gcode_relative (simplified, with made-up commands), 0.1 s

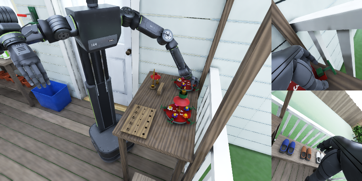R 401 -382 505, 0 0 -100, 99 17 0, 81, tips 13 -10 103, 18 89 104, 3 90 105, -11 90 102, -24 88 86. L 477 602 55, 30 4 -95, -6 -100 -6, 29, tips 12 -11 105, 12 -68 105, 5 -37 62, -8 -33 57, -18 -33 50. Base. Camera 930 -370 774, -62 47 -62, 61 79 0

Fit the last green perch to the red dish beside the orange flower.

T2 G91 G1 X0.0 Y0.0 Z0.0 A0.0 B0.0 C0.0 S28.1
